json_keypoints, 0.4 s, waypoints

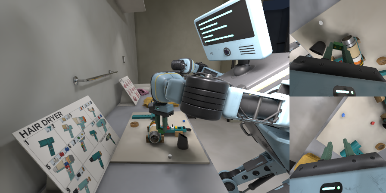R 431 -269 181, 0 1 -100, 45 89 1, 35. L 511 110 111, -1 1 -100, 84 -54 -2, 29. Base. Camera 441 748 424, 21 -95 -23, -98 -21 -5
{"right": {"points": [430.8, -269.9, 301.4, 419.0, -293.8, 181.2, 443.7, -244.8, 181.6]}, "left": {"points": [512.3, 108.2, 231.3, 531.5, 96.7, 110.9, 490.3, 123.0, 111.7]}, "base": [0.0, 0.0, 0.000]}

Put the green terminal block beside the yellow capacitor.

{"right": {"points": [431.7, -269.4, 301.0, 419.7, -293.2, 180.8, 444.4, -244.1, 181.2]}, "left": {"points": [458.9, 23.9, 236.8, 462.7, 5.6, 116.2, 444.2, 45.4, 117.6]}, "base": [-0.1, -0.2, 0.000]}
